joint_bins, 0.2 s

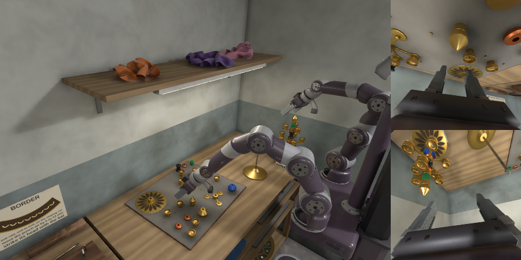R joints 15 -19 -7 121 1 47 -1, 372 -270 378, 59 -15 -79, 25 97 0, 94. L joints 20 29 26 85 2 2 -1, 591 381 73, 58 21 -79, -34 94 0, 45. Torso joints 595. Base. Camera -61 1011 843, 60 -67 -43, -74 -67 2

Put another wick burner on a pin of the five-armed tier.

128 128 128 128 128 128 128 255 134 126 131 132 125 123 130 123 128 128 128 128
